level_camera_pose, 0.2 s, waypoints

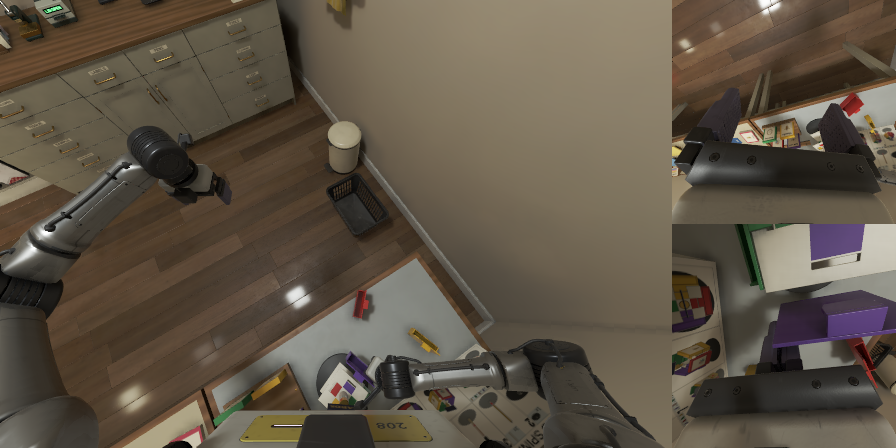R 122 834 -171, -13 98 -16, -79 0 62, 2. L -326 542 278, 0 100 0, 100 0 0, 94. Base. Camera 984, 0 94 35, 100 0 0
R531708207487598484421500562002 L419635319500600500600500500094 B500500500

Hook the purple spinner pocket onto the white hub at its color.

R529709204487598484422500562000 L419636320
